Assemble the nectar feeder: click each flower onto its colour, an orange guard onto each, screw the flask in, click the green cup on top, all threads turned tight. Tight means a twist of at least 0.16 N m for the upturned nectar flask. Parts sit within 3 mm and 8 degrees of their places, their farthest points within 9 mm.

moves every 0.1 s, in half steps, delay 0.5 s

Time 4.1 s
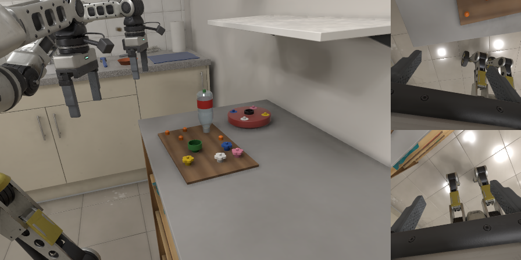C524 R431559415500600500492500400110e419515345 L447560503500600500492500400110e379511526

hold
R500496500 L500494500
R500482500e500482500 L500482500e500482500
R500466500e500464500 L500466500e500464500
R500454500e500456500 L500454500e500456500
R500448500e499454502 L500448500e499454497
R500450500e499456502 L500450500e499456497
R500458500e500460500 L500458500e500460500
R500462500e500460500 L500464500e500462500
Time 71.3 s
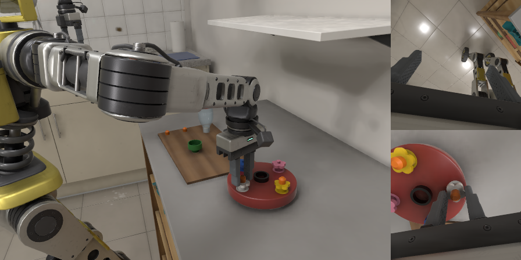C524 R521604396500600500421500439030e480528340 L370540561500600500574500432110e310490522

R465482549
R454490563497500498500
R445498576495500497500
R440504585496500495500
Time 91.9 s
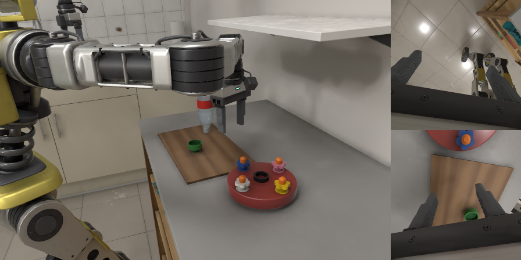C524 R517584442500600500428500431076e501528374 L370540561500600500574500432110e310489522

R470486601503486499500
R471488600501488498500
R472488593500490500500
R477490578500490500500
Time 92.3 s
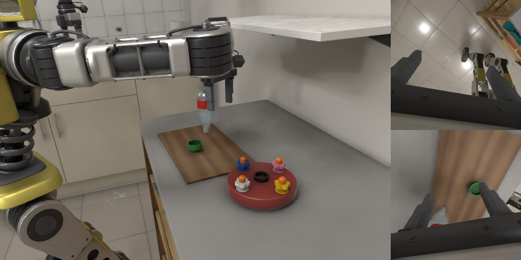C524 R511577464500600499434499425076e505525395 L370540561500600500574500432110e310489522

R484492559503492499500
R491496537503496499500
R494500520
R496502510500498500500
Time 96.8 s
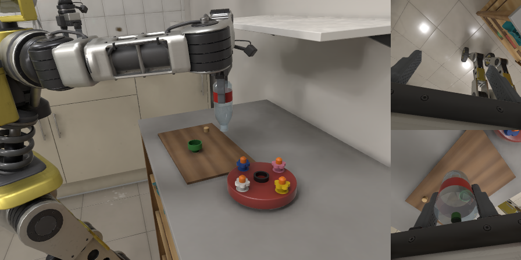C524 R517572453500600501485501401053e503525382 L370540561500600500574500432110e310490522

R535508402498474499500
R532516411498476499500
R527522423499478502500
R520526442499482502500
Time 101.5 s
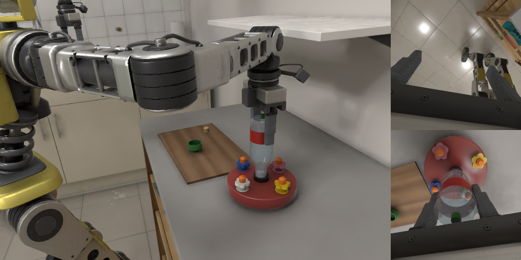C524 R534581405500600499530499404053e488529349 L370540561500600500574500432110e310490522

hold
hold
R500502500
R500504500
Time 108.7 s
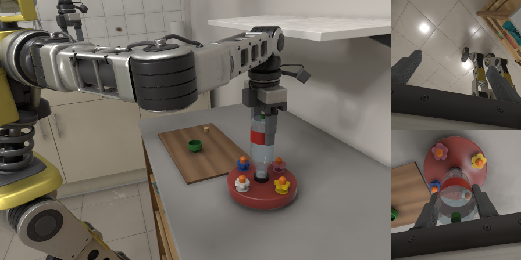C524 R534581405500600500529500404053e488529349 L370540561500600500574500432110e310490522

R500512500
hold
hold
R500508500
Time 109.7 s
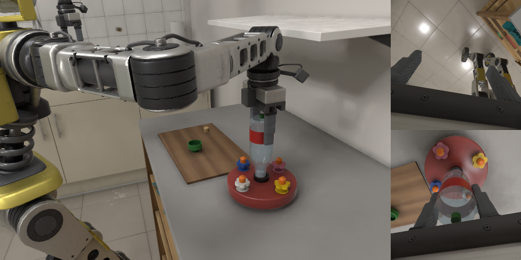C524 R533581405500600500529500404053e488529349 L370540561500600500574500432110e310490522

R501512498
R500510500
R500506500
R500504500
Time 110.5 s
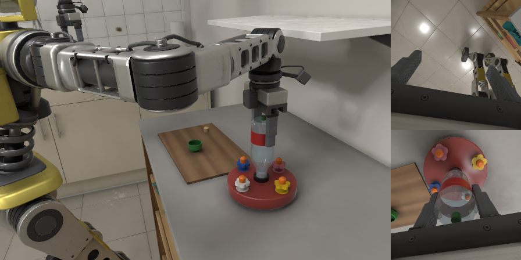C524 R534582405500600500530500404053e488529349 L370540561500600500574500432110e310489522

R501504498502578501500
R503504499503598499500
R501504498503608499500
R503504499503608499500
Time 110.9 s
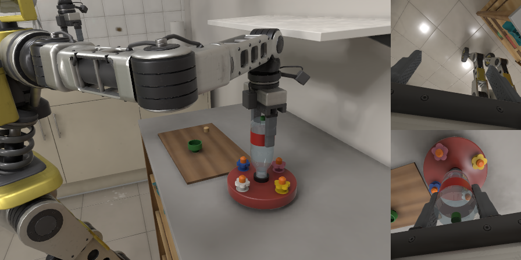C524 R534582405500600499523499403053e488529349 L370540561500600500574500432110e310489522

R503504499503608499500
R503504499501610498500
R504504498501610498500
R504504498501608498500
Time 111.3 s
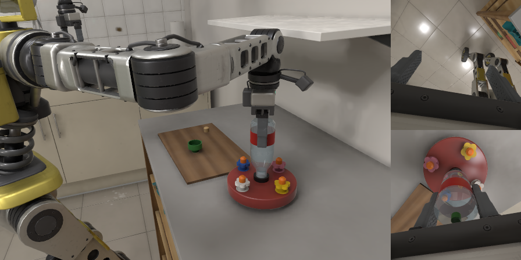C524 R534582405500600499457499410053e488529349 L370540561500600500574500432110e310489522

R504504498501608498500
R504504498501610498500
R504504498499610497500
R504504498499610497500
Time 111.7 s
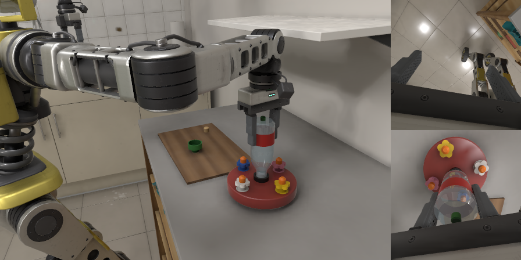C524 R534582405499600500405499468053e488529349 L370540561500600500574500432110e310489522

R504504498499610497500
R504504498498608499500
R504504498498608499500
R504504498498610499500
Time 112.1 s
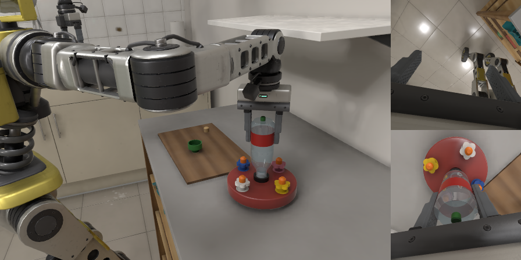C524 R534583405499600500412499547053e488529349 L370540561500600500574500432110e310489522

R504504498498610499500
R504504498498608499500
R502504497498608499500
R502504497500610500500
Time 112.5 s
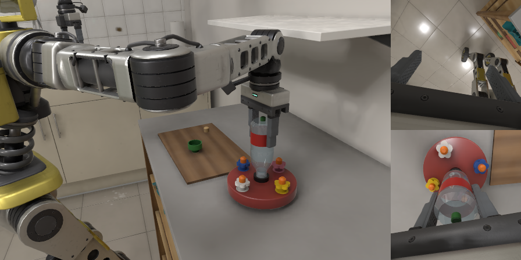C524 R534583405500600501473499596053e488529349 L370540561500600500574500432110e310489522

R502504497499610502500
R502504497499608502500
R502504497499608502500
R502504497499606502500
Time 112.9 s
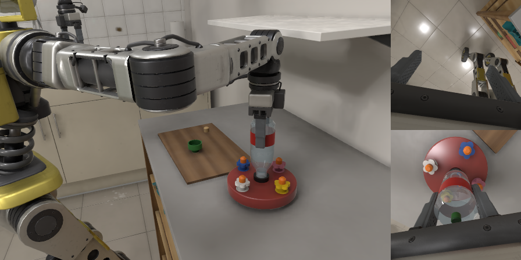C524 R534583405500600501542499591053e488529349 L370540561500600500574500432110e310489522

R502504497499590502500
R502504497500566500500
R502504497502538501500
hold
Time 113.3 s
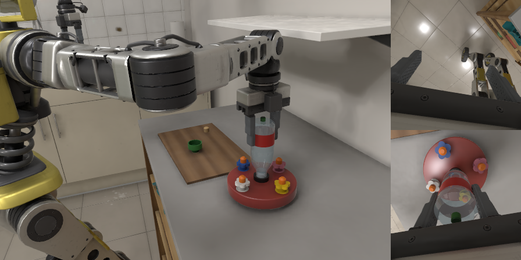C524 R534583405501600500594499533053e488529349 L370540561500600500574500432110e310489522

hold
R501500498500500500500
hold
hold
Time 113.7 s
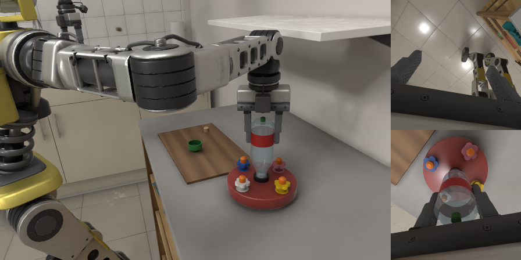C524 R534583405501600500597499474053e488529349 L370540561500600500574500432110e310489522

hold
R500500500
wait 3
R500500500500500500514
hold
hold
R501500498500486500500
R501502498500464500500
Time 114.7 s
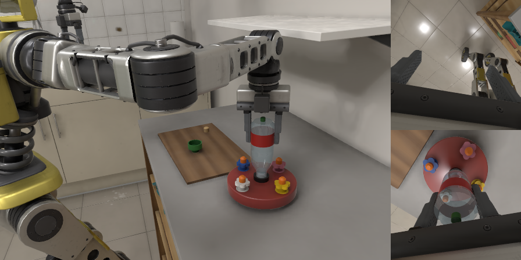C524 R534583405501600500596499473053e488529349 L370540561500600500574500432110e310489522

R501502498500436500500
R501502498499414502500
R501502498499402502500
R500500500500398500500
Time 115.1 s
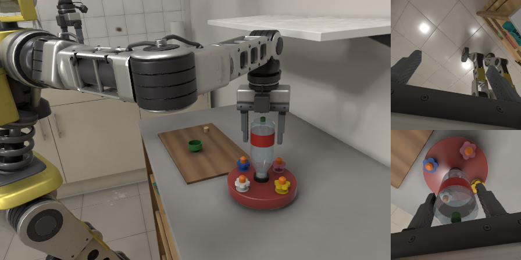C524 R534583405501600500597499477067e488529349 L370540561500600500574500432110e310489522

R500500500500398500500
R500500500500398500500
R500500500500398500500
R500500500500398500500
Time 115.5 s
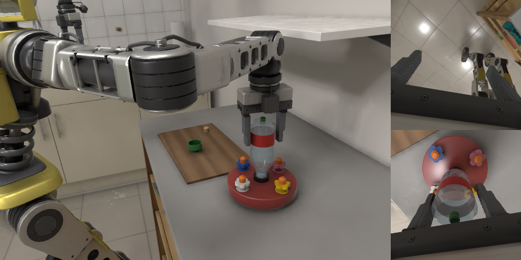C524 R534583405500600500597500526067e488529349 L370540561500600500574500432110e310489522

R500500500500398500500
R500500500500398500500
R500500500500400500500
R500500500500400500500
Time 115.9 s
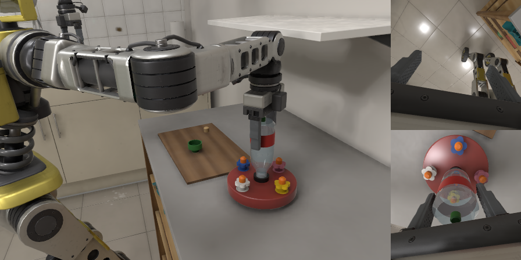C524 R534583405500600500543500590067e488529349 L370540561500600500574500432110e310489522

R500500500500398500500
R500500500500398500500
R500500500500398500500
R500500500500398500500
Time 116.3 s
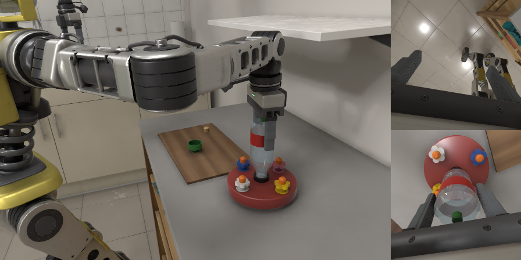C524 R534583405500600500477500597067e488529349 L370540561500600500574500432110e310489522

R500500500500398500500
R500500500500398500500
R500500500500398500500
R500500500500398500500
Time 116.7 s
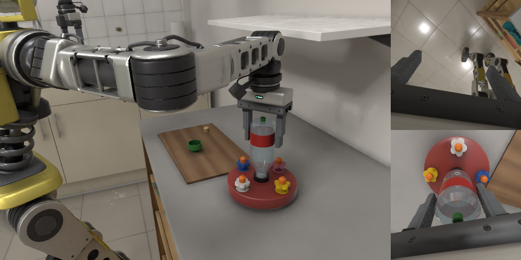C524 R534583405500600500411500546067e488529349 L370540561500600500574500432110e310489522

R500500500500398500500
R500500500500398500500
R500500500500410500500
R500500500500430500500
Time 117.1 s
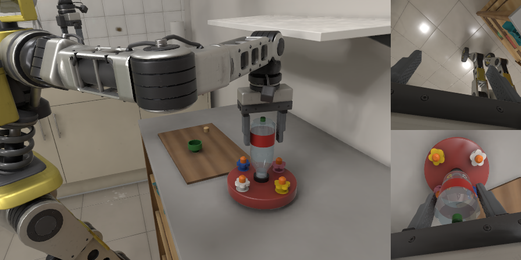C524 R534583405500600500404500471067e488529349 L370540561500600500574500432110e310489522

R500500500500456500500
R500500500500482500500
R500500500500496500500
R498500499500500500460
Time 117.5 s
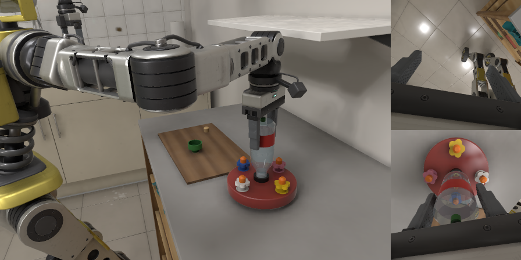C524 R534583405500600500448500414067e488528349 L370540561500600500574500432110e310489522

R498500499500500500460
R500500500500500500460
R499500497500500500490
R499500497500500500490
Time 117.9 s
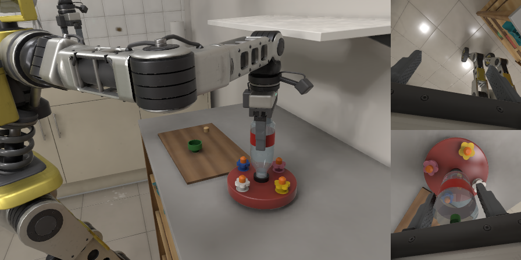C524 R534583405500600500467500406067e488528349 L370540561500600500574500432110e310489522

R499500497500516500490
R499500497500540500490
R499502497500566500500
R498502499500588500500
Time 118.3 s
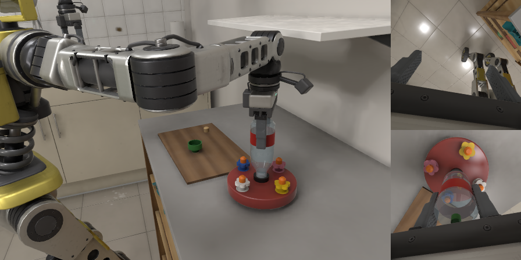C524 R534583405500600500467501406053e488528349 L370540561500600500574500432110e310489522

R500502500500602500500
R500502500500606500500
R500502500500604500500
R500502500502604501500
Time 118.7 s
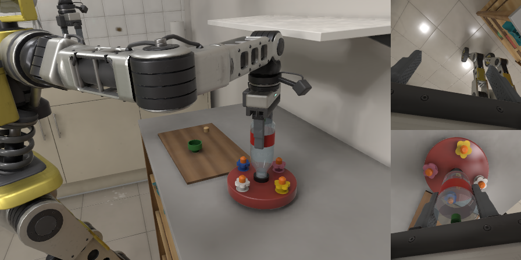C524 R534583405500600500442501418053e488528349 L370540561500600500574500432110e310489522

R501502498502604501500
R503502499502604501500
R503502499502606501500
R503502499502606501500
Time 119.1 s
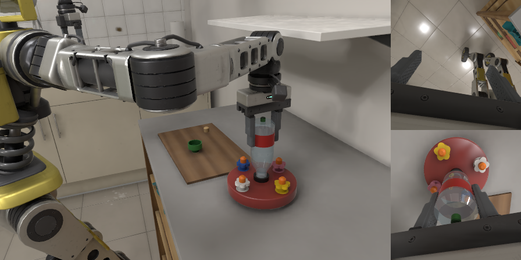C524 R534583405500600500402500482053e488528349 L370540561500600500574500432110e310489522

R504502500500604500500
R504502500501604498500
R506502499501606498500
R506502499501606498500
